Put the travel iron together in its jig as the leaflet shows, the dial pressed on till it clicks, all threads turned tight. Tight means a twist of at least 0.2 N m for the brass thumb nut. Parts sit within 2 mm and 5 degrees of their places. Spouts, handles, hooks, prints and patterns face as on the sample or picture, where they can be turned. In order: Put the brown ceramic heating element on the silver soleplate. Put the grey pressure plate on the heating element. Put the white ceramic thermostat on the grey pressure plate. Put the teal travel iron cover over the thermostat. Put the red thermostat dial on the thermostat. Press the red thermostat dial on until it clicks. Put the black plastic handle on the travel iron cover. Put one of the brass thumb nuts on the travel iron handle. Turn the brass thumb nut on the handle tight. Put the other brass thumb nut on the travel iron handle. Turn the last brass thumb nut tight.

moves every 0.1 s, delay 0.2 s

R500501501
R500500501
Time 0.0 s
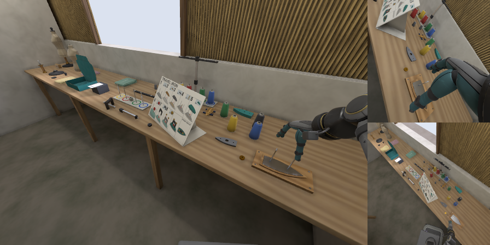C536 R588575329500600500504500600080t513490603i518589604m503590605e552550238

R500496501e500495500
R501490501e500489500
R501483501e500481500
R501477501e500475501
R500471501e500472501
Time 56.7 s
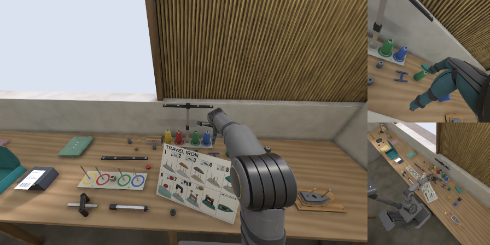C537 R540625386500600500553500585080t513492604i517583606m503588606e530560286

B500579500
B500580500
B500579500
B500579500
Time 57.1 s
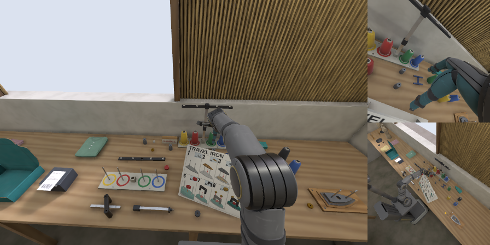C537 R540622385500600500553500585080t513492604i517583606m503588606e531558285

B499577500
B499576500
B500573500
B500571500
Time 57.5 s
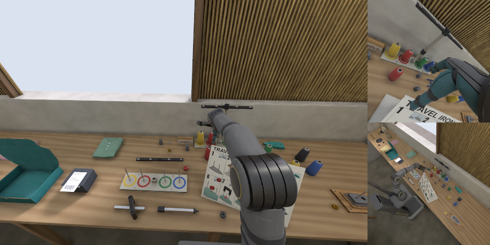C536 R538622386500600500554500584080t513492604i517583606m503588606e528558286

B500567500
B500563500
B500559500
B500554500
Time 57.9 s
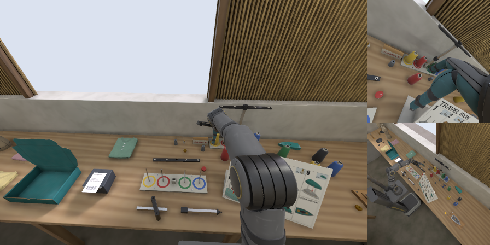C536 R540624384500600500553500585080t513492604i517583606m503588606e531559284

B500549499
B500544499
B500538500
B500532500
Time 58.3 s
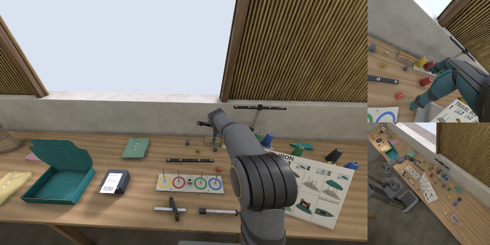C537 R540622387500600500554500584080t513492604i517583606m503588606e530558287

B500526500
B500520500
B500513500
B500506500
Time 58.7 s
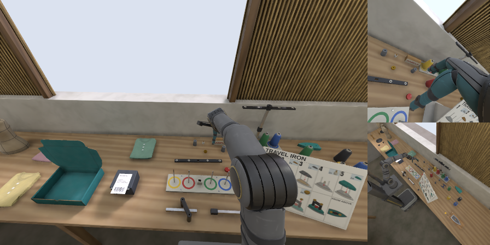C536 R543623385500600500554500584080t513492604i517583606m503588606e534559285

B505502500
B518500500
B534500500
B548500500
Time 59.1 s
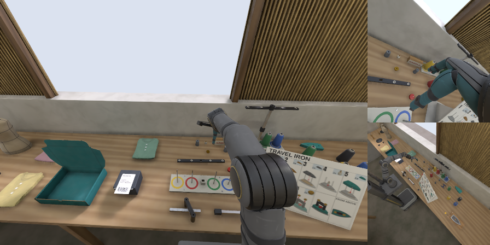C537 R542620383500600500553500585080t513492604i517583606m503588606e533556283

B557500500
B560500500
B556500500
B546500500
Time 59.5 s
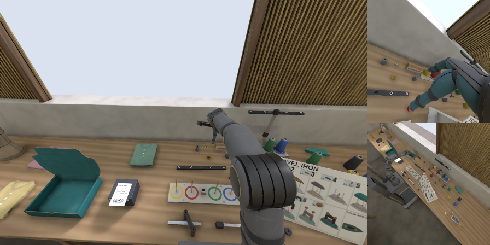C536 R543623390500600500553500585080t513492604i517583606m503588606e534558291

B532500500
B515500500
hold
hold
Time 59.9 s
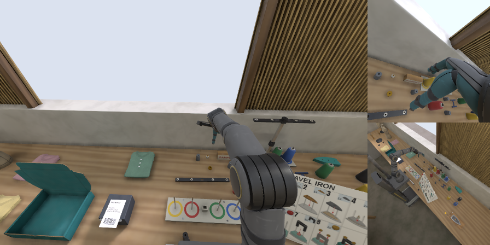C536 R546624388500600500553500585080t513492604i517583606m503588606e537560287

hold
hold
hold
hold
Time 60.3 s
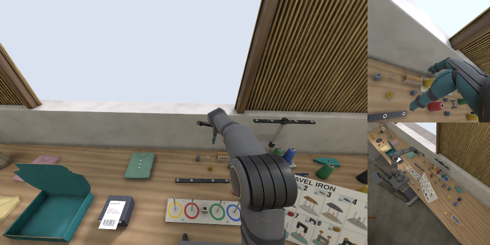C536 R546624387500600500553500585080t513492604i517583606m503588606e537560287

R500512504t500504501i500502500m500499500
R500524510t500510501i500496500m500493500
R499541517t500514500i500492499m500489499
R499553523i500491500m500489500
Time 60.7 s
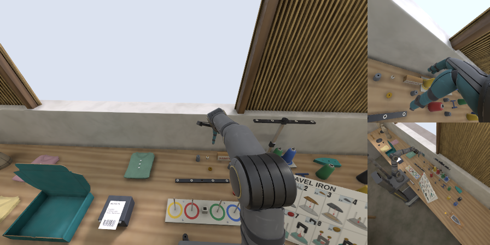C536 R539621384500600500554500584080t513493604i517584606m503587606e528556284

R498565528t499509499i500492499m500488500
R498573531t499511500i500490500m500488500
R498578533t500507500i500490500m500488500
R498581534t500506500i500490500m500495500
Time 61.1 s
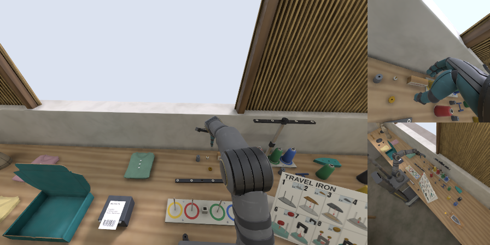C536 R538637391500600500554500584053t513507604i517573606m503573605e526561293

R498582534t500504500i500495500m500495500
R498581533i500497500m500496500
R498573529i500497500m500498500
R498562524t501514498i500489498m500495499
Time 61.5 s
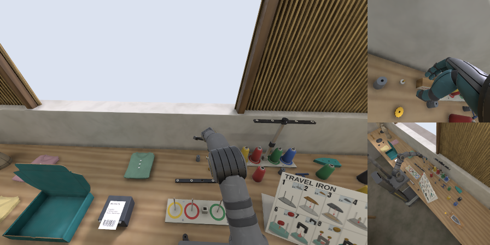C536 R538661401500600499554501584036t513515604i517563606m503564605e523576307

R499547516t500503500i500497500m500498500
R499534509t500499500i501502500m500499500
R499521504
Rm500501500
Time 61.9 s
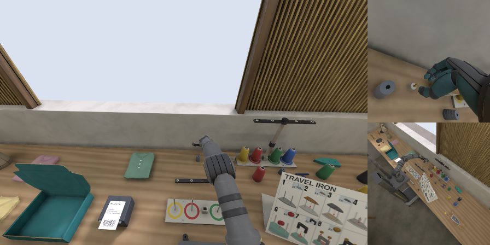C536 R537679408500600499554501584024t513522604i517557605m504560605e523594316

Rm500501500
R501502500
hold
hold
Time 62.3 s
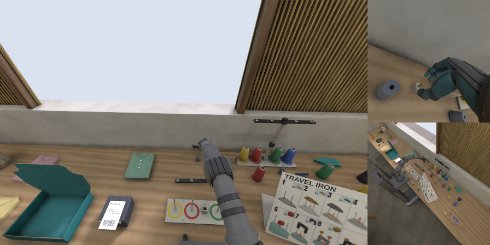C536 R537683409500600500554500584031t512517604i518561605m504561605e523598317

R501502500
R502504500500501500500
R502506500
R502507500
R501508500
R501508500
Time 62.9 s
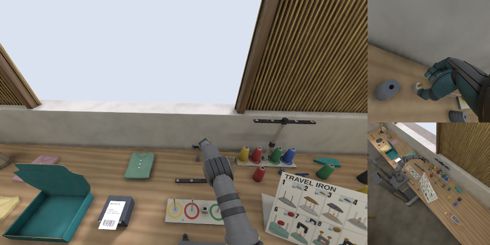C536 R537684409500600500555500584032t512517604i518561605m504562605e523599317

R501508500
R501508500
R501508500
R501509500
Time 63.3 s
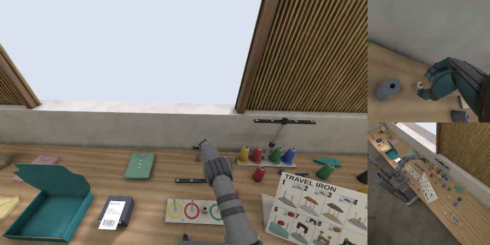C536 R537686409500600500555500584032t512517604i518561605m504562605e523600318

R500509500
R500509500
R500508500
R500508500
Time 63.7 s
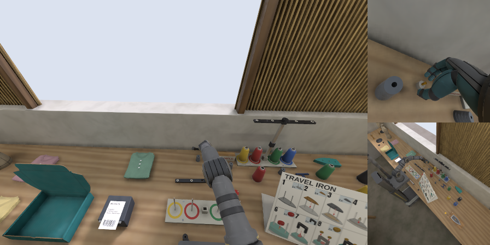C536 R538688409500600500555500584032t512517604i518561605m504562605e523602318

R501507500
hold
R501503500
hold
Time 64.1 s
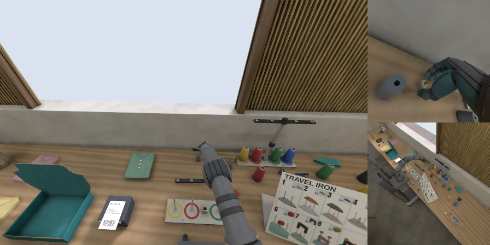C536 R537691409500600500555500584032t512517604i518561605m504562605e523604318

hold
Rt500505500i500495500m500495500
hold
Ri500495500m500495500
Rt500504500i500495500m500495500
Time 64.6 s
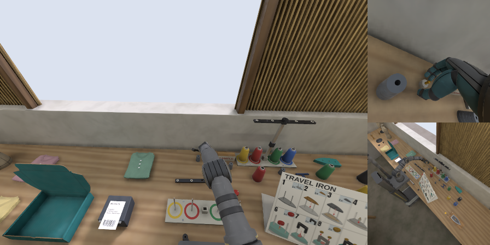C536 R538691409500600500555500584030t512518604i518560605m504561605e523604319

Rt500504500i500495500m500495500
Ri500495500m500495500
Rt500504500i500494500m500495500
Rt500504500i500494500m500495500
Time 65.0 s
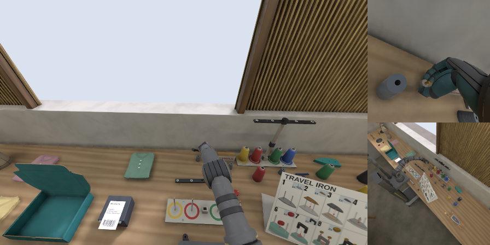C536 R537691409500600500555500584018t513523604i518554606m504554605e523604319

Rt500499500i500499500m500495500
Rt500503499i499497499m500499499
Rt501510497i499493497m500498498
Rt502517495i499490496m500497498
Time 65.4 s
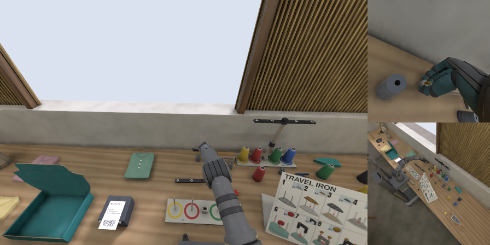C536 R538691409500600500555500584012t513524605i518550606m503549606e523604319

Rt501513496i499492497m500497498
Rm500497499
R501494500
R502483500i500491497
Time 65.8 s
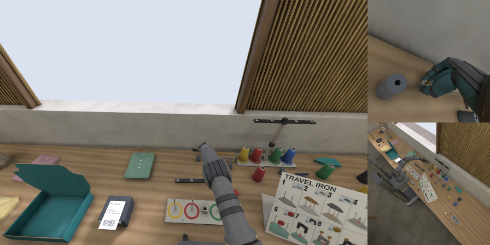C536 R537691409500600500555500584010t513526604i518549605m503549605e523604319

R509468498500499500500t501512497
R519456496500495500500
R532446492500492500500t502513496m501496498
R543439488500489500500
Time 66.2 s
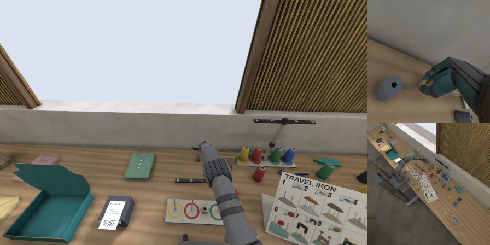C536 R538687409500600500555500584010t512526604i518549605m503550605e523601318

R548434484500487500500i499490497
R550431481500485500500i499490496
R549430478500485500500t502515495i498489496m500495498
R548429475499485500500
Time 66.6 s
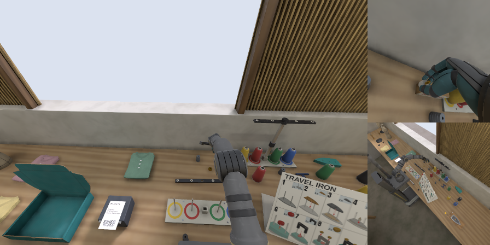C536 R549670406500600500547500588010t512526604i519549606m504550605e532585313

R546429472499485500500
R545429469499485500500
R542429466500485500500
R540428464500485500500
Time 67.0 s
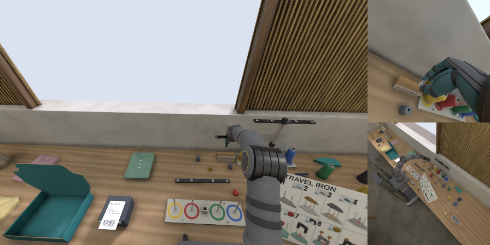C536 R563648399500600500532500595010t512526604i517549606m504549605e546571302

R535433464500485500500
R530441468500487500500
R523454474500490500500
R516467480499493501500
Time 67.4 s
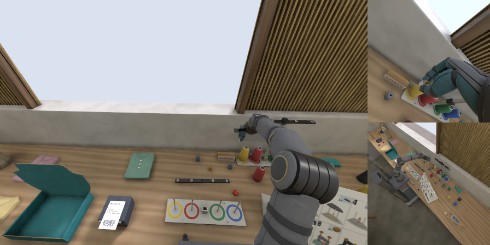C536 R576626388500600500517500599010t512526604i517549606m504549605e555562288

R510479487499495501500
hold
hold
hold
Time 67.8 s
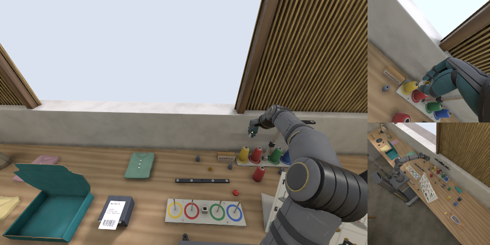C536 R582613381500600500508500600010t512526604i517549606m504549605e557559281

R501501500
hold
hold
B496500500
B485500500
